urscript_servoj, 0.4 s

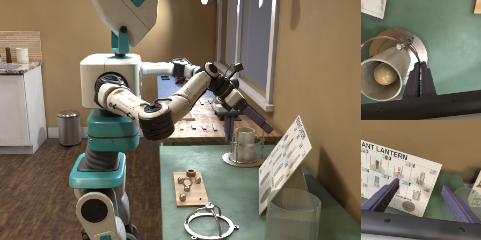R joints 77 64 -62 124 -129 81 59, 562 -292 321, 76 -5 -64, -7 -100 0, 102. L joints 88 31 -97 79 -91 82 -32, 544 181 111, 1 0 -100, -98 -18 -1, 4. Torso joints 398. Base. Camera 182 -1510 682, 8 96 -27, 100 -8 1
servoj([1.3475, 1.1219, -1.0750, 2.1568, -2.2445, 1.4207, 1.0293]) # right
rq_move(53) # right
servoj([1.5393, 0.5465, -1.6903, 1.3732, -1.5829, 1.4278, -0.5559]) # left
rq_move(247) # left
set_torso([0.398])
set_base([0.000, 0.000, 0.0000])

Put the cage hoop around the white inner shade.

servoj([1.5004, 0.5419, -1.7043, 1.3638, -1.6138, 1.3830, -0.5541]) # left
rq_move(255) # left
